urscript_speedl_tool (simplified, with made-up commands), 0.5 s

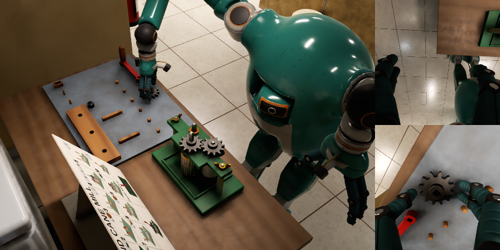R -125 889 1029, 0 100 0, -24 1 -97, 70, tips 0 -44 145, 12 43 147, -12 43 147. L 297 622 415, 0 100 0, -57 0 82, 126, tips 0 75 145, 12 -74 147, -12 -74 147. Base. Camera 928, 1 73 69, 100 -2 0

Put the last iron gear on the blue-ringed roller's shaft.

right: speedl(in_tool([0.000, 0.001, 0.018, 0.00, 0.00, 0.00]), a=5)
right: rq_move(132)
right: set_thumb([0.000, 0.012, 0.000])
right: set_index([0.000, -0.012, 0.000])
right: set_middle([0.000, -0.012, 0.000])
left: speedl(in_tool([0.000, 0.000, 0.000, 0.00, 0.00, 0.00]), a=5)
left: rq_move(0)
left: set_thumb([0.000, 0.000, 0.000])
left: set_index([0.000, 0.000, 0.000])
left: set_middle([0.000, 0.000, 0.000])
set_base([0.000, 0.000, 0.000])
